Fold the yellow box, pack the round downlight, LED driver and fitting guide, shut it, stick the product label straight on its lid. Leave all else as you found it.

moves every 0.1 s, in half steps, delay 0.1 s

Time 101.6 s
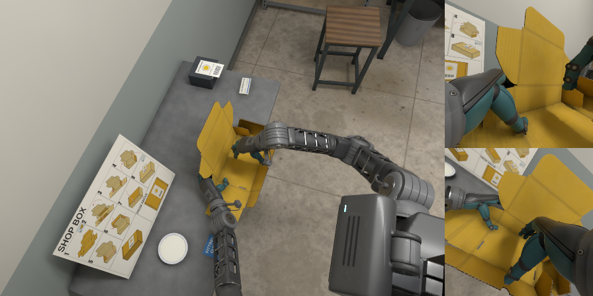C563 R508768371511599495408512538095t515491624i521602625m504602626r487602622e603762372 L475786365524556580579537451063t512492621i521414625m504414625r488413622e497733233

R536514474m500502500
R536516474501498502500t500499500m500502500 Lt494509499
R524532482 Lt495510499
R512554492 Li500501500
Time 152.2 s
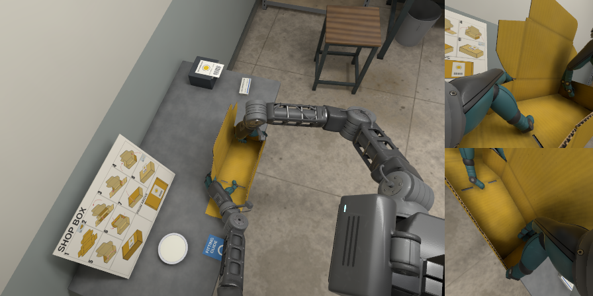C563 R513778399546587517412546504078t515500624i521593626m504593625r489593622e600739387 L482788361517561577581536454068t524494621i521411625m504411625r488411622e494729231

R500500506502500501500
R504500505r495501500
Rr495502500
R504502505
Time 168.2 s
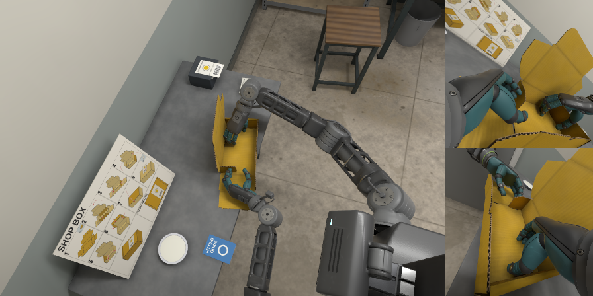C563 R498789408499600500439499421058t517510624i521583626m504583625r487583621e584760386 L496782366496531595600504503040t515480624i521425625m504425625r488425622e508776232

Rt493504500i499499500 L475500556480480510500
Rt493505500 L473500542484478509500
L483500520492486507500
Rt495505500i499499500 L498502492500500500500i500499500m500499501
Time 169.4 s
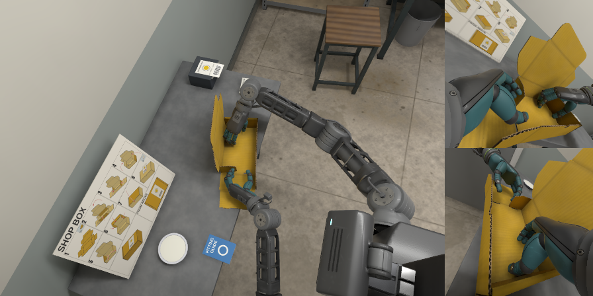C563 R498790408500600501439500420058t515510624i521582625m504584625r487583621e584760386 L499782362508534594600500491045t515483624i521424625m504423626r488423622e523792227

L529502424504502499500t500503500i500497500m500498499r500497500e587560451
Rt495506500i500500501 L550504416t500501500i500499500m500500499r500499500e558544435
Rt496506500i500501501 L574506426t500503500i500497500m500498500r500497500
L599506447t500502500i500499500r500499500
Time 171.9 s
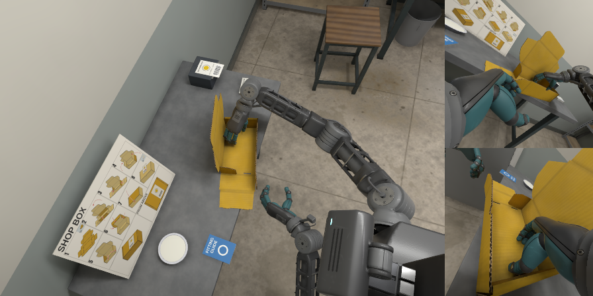C563 R498789409499600500440500420055t515512625i521583626m504582625r487583621e584760386 L532783347509531595600500491054t515488624i521419625m504419625r488418622e549807215

Rt498503500 L458500519e412466518
Rt498502499 L437500500e404464500
Ri500502499 L431498500e415464496
Rm500501500 L435498513e435464507
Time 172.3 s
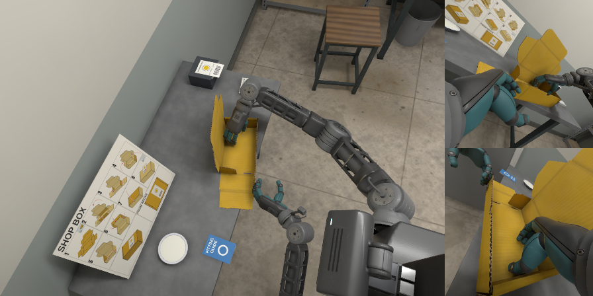C563 R498789408499600500440500420056t515511624i521583625m504582625r487583621e584760386 L523782352508531595600500491054t515488624i521419625m504419625r488418622e533800220

Ri500503500 L444498528e444458521
Rm500502500 L455498539t500496500i500502500m500501500r500502500e445452531
L469498543t501488499i500505500m500503500e453452539
Rt498503501 L481500541499500498500t501481497i500508499m500506499r500505500e466456540
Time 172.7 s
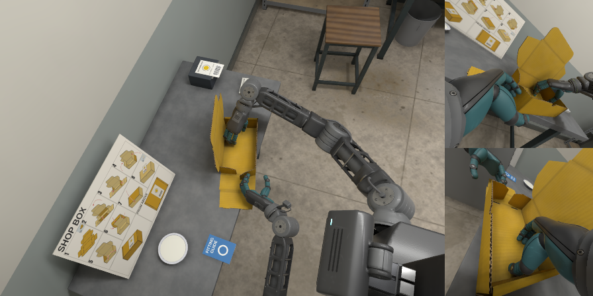C563 R498790408499600500440500420056t515511624i521583625m504582625r487583621e584760386 L513782359508531595600500491050t515486624i521422625m504420625r488419622e520792223

Rm500502501 L492502536499498498500t502473494i500514498m500509498e476460537
L499502532497492497500t501482496m500509499r500506500e485462540
Ri500503501m500500501 L505502530497486497500t501486497i500510499m500508499r500507500e496466549
L507502529498478499500t502485495i500509498m501506499r500508500e506468555
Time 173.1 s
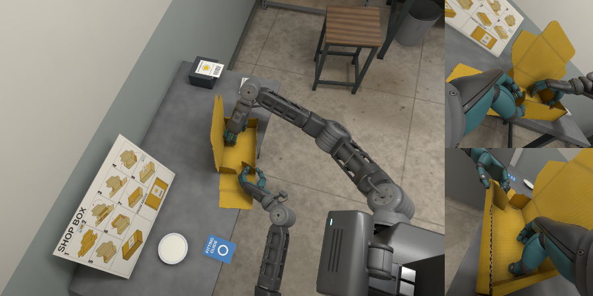C563 R498789408499600501440500420057t514511624i521582625m504583625r487583621e584760386 L511782367506531595600499494020t516467621i521434624m504430624r488425622e515784231

Rt499502501 L506504527498474499500t502487496i500506499m500506499r500506500e515468558
Rt499502500 L506502521498476499500t502485495i500504499r500506500e520472552
L503502516498482499500t502488497i500503500m500504500r500506500e520482540
L501502510499488498500t503486496i500505499m500503500
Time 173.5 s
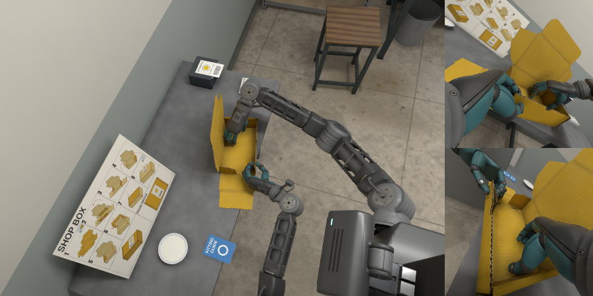C563 R498789408499600501439500420056t514511625i521582626m504583625r487583621e584760386 L513782372492532594600498509007t515460620i521441622m504437623r488433622e517778242

L498502507499492496500m500503500
Rt500501500i501504500 L497502505t504486495i499508498m500505499r500504500
L496502507499500498500i499509497
L498502509499504498500t504486495i499510497m500505499r500504500
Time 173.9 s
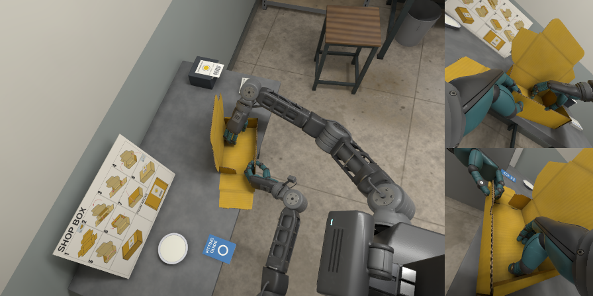C563 R498789408499600500439499420057t514511624i521582626m504583625r487583621e584760386 L514782373489533594599496513003t514458620i520441623m504439623r488438622e520777245

Rm500501500 L498504509499506496500i500509497r500504498
Rt501503500 L501504510r500505498
Ri501506500 Lt505486494
L500504508500502500500t504490496i500507498m501503499r500503499
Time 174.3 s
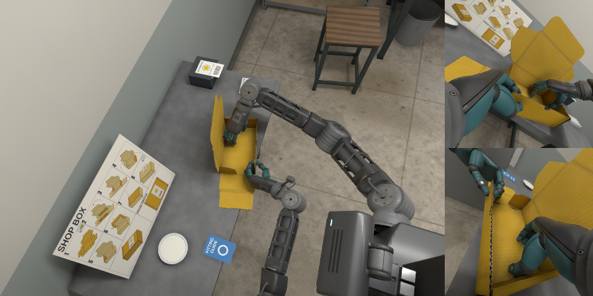C563 R498789408499600500440500420057t514510624i521581625m504582625r487583621e584760386 L514782373491533594599494511002t514458620i521442623m504440623r487439622e519777245

Ri501507500 L500504506t503493498i500505499m501502500
Rt501504501 L497502505501502502500t501496499i500503499m500501500r500501500
L497502503501502504500t500499500i500500499m499500500r501500500
L495502497501502504500t500501500i500498500m499498500r500498500
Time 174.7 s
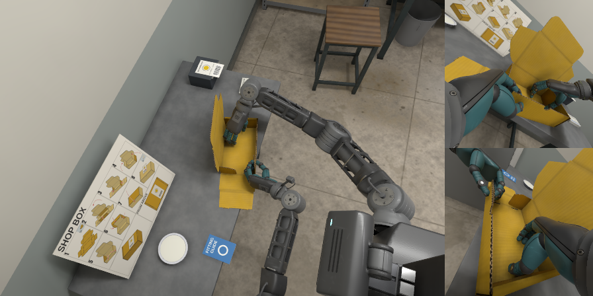C563 R498789408499600500440500420058t514511624i521584625m504583625r487583621e584760386 L514782373492533594599495510004t514459621i521441623m504440624r487439622e519777244

L493502492501504504500t500503500i500496500m500496500r500495500
Rt501503500 L491502484501510504500t501500499i500499500m500498500r500498500
Rt501502500 L489502478501516504500t501500499i500498500m500497500r500497500
Ri500502500 L489502472501518502500t501510501i500490501m500491501r500489500
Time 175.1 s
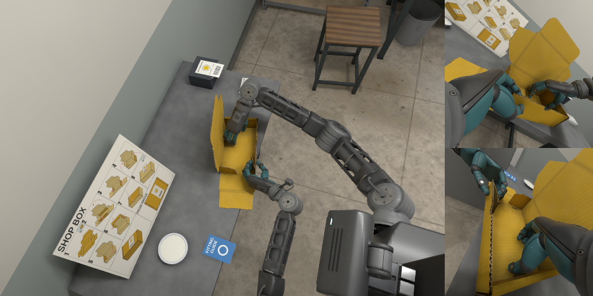C563 R498789408499600501440500420058t515512625i522585625m504584625r487583621e584760386 L512781372496531595600498505012t514464621i521438623m504437624r487436622e517778242

L490502467501520504500t501515502i500486502m500490501
Ri500501501 L493502464501518504500t501519502i500483501m500489501r500489500
Ri500501501m500499501 L497504461501512502500t500512502i500491501
Ri500501501 L502502460500506500500t500508501i500494500m500493500r500494500e488514460
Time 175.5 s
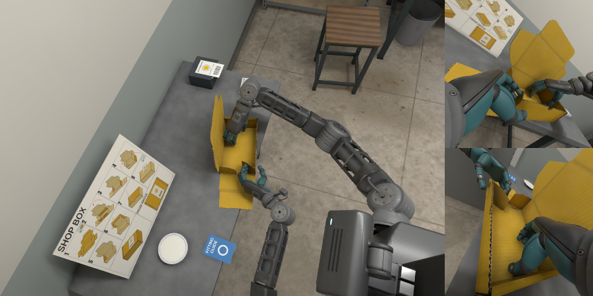C563 R498789408499600500440500420058t515511624i522584625m504583625r487583621e584760386 L511781367507531595600500493043t515481624i521422625m504425625r487424622e510778233

Ri499501500 L504502457
Ri499500500 L504502443t500504500i500497500m500494500r500495500
L500502423i500499500
L498502425t500503500
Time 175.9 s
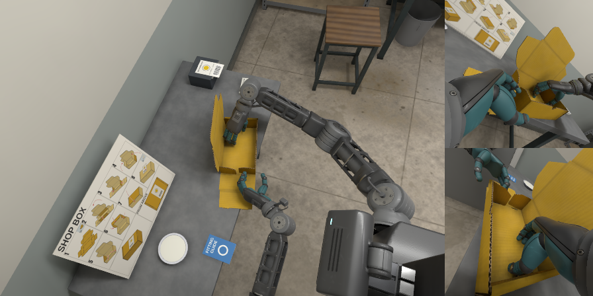C563 R498789408499600500440499420058t515511624i522584626m504583626r487583621e584760386 L511781358508531595600500492054t515487624i521417625m503419625r487418622e508781225

L499502454
Ri499500500
hold
L503502497
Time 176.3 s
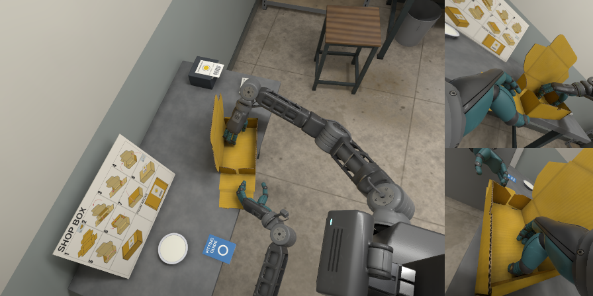C563 R498789408499600500440499420058t515510624i521584626m504583626r487583621e584760386 L511781350508531595600500492057t515489624i521417625m503417625r487417622e506782217

Ri499499499m500500499
hold
L506502492496498507500
Rt500504500 L511504486491492519500
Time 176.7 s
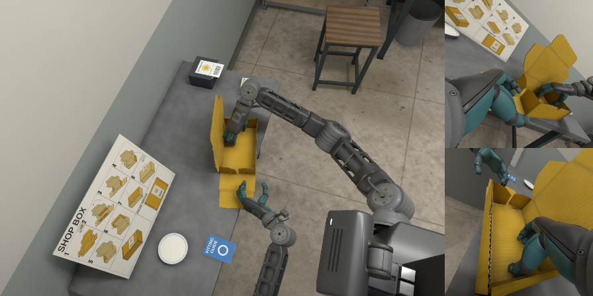C563 R498790408499600501440500420058t515510624i521584625m504583625r487583621e584760386 L511781350508531595600500492057t515489624i521417625m503417625r487417622e506783217

Rm500500501 L517504480486486531500
Ri499498501 L519506480486484536500
L519506480486484536500e503494522
L516506478485484534500e503492522
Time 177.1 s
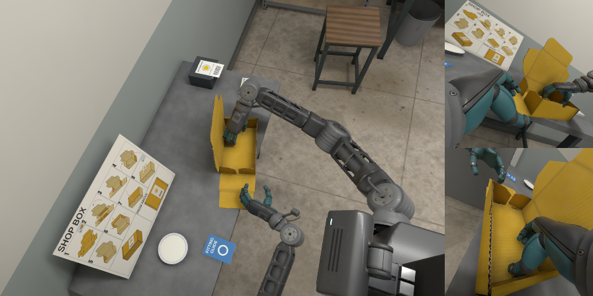C563 R498790408499600501440500420058t515510624i521584625m504583625r487583621e584760386 L513782347492539592598521499057t515489624i521417625m503417625r487417622e507782219

Rm500501501 L516506478485484534500e513504521
Rt500505501 L517506480485484534500e526520515
L519510480484484536500e526520517
Ri499498500 L519508480484484536500e517506520
